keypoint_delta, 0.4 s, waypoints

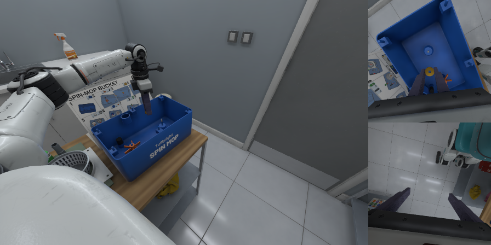R 378 247 -64, 0 100 0, -83 0 56, 128. L -178 379 541, 0 100 -1, 47 0 -88, 29. Base. Head 34 40. Camera 568, 0 65 76, 100 0 0

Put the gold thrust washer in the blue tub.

R500500500 L555551524500501507502500498 B500500500
